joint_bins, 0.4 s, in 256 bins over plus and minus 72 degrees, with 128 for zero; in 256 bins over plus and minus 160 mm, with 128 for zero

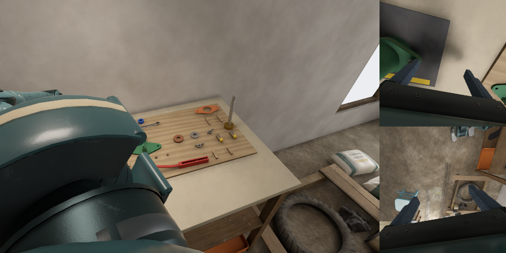R joints -4 119 20 109 122 -93 26, 357 -382 428, 0 0 -100, 0 100 0, 110. L joints 101 116 -132 50 -71 63 6, 11 772 76, 0 0 -100, 97 -25 0, 100. Torso joints 478. Base. Head 54 40. Camera 79 69 615, 45 62 -64, 81 -58 0

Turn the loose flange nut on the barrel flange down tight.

128 128 128 128 128 128 128 255 123 131 132 136 127 126 131 232 129 128 128 128 128 128
